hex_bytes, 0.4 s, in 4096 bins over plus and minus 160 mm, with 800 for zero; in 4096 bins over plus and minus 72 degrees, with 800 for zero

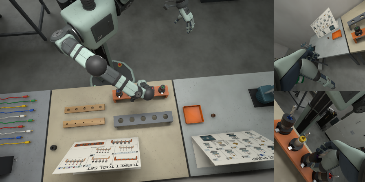R 20 937 350, 0 100 0, -22 0 98, 37, tips 13 14 104, 20 64 105, 6 64 105, -8 34 55. L 263 732 664, 0 100 0, -71 0 71, 81, tips 13 10 103, 18 -89 104, 3 -89 105, -11 -90 102. Base. Camera 1087, 0 94 34, 100 0 0

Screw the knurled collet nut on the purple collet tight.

7FC7FE7F97FE801825A487FE83A8007F37C08008007CC8018008008008058037FE800800800000800800800800800800800800800800800800800800800
